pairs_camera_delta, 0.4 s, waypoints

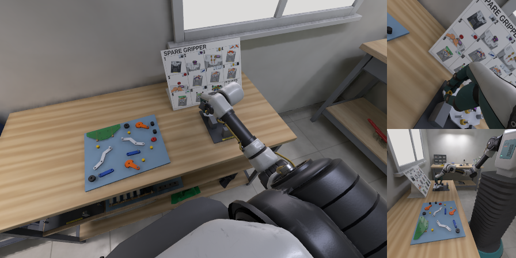R 59 -86 803, -4 54 84, -48 -74 46, 4, tips 15 35 124, 23 52 125, 6 56 125, -10 43 56, -22 42 51. Base. Head -31 53. Camera 1494, 0 -59 -80

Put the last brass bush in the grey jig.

position x=+63 y=-6 z=+6 rotation rx=+0.0 ry=-2.1 rz=-3.2 grip=-4 thumb thumb_x=-1 thumb_y=+7 thumb_z=-2 index index_x=-1 index_y=-2 index_z=-1 middle middle_x=-1 middle_y=-6 middle_z=-3 ring ring_x=+0 ring_y=+0 ring_z=+0 little little_x=+0 little_y=+0 little_z=+0 | base forward=+0 left=+0 turn_left=+0.0 | head pan=+0.1 tilt=+0.0
